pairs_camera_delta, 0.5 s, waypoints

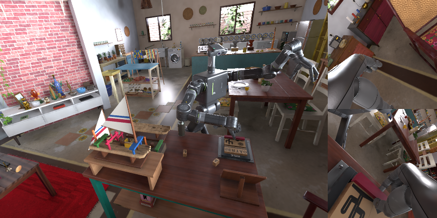R 508 198 1108, 38 84 39, 32 -52 79, 7, tips 16 31 124, 16 61 125, 6 45 62, -10 43 56, -22 42 51. L 910 -201 1015, 10 89 45, -56 -32 76, 96, tips 15 12 123, 21 -106 124, 4 -106 125, -13 -107 122, -28 -104 102. Base. Camera 1710, -10 -89 -45

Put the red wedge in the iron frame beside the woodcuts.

R: position x=-2 y=+5 z=-5 rotation rx=-0.1 ry=+0.0 rz=+0.0 grip=-7 thumb thumb_x=+1 thumb_y=+10 thumb_z=-2 index index_x=+2 index_y=-10 index_z=-3 middle middle_x=+0 middle_y=+0 middle_z=+0 ring ring_x=+0 ring_y=+0 ring_z=+0 little little_x=+0 little_y=+0 little_z=+0 | L: position x=+0 y=+0 z=+0 | base forward=+0 left=+0 turn_left=+0.0
